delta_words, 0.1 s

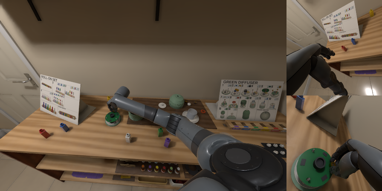R -223 553 517, 0 100 -1, -85 1 53, 8, tips 14 34 123, 25 59 125, 6 57 124, -13 41 57. L -548 320 73, -1 100 -1, 43 0 -90, 96, tips 17 13 122, 29 -106 123, 6 -107 125, -18 -107 121. Base. Head -25 38. Camera 612, 0 62 79, 100 0 0

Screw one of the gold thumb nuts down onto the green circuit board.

R left 1 down 8 near 1 cw 26 tipright 1 close 8t507521493i499488496m500493497r500502499 L left 1 down 1 away 1 B500500500 E501500
